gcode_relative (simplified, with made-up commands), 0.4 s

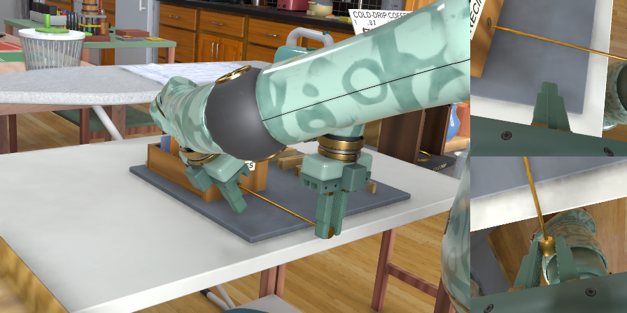R 329 -102 37, 1 1 -100, -43 -90 -1, 19. L 483 -93 44, -26 -51 -82, -90 44 1, 0. Base. Camera 110 753 407, 40 -87 -29, -90 -43 7

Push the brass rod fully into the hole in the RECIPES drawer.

T1 G91 G1 X0.0 Y0.0 Z0.0 A0.0 B0.0 C0.0 S0.2
T2 G91 G1 X-0.5 Y1.0 Z-21.4 A-2.3 B1.0 C-0.2 S0.0
